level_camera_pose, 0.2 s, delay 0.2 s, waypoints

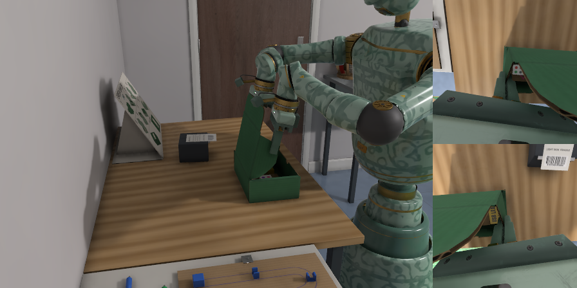R 121 424 1212, -21 98 -3, -30 -3 95, 2. L 154 425 990, -21 98 -3, 1 3 100, 2. Base. Camera 595, -1 38 93, 100 3 0
R530606553479598497470497595002 L538606497479598497501503600002 B500500500

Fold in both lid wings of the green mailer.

R533609551469595496486500599000 L541609500468595495485500599000
